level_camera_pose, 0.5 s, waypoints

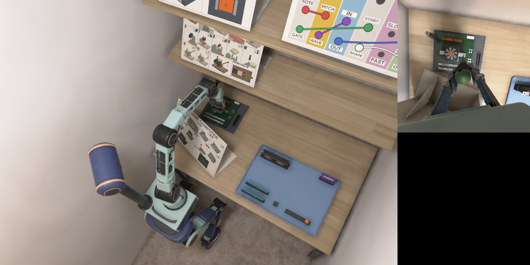R -187 1599 919, 10 98 16, 98 -8 -18, 31. Base. Camera 1800, -18 89 42, 98 19 0
R453900480510598516598492482031 B500500500

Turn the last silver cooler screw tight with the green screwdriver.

R455899480513598516556479580024
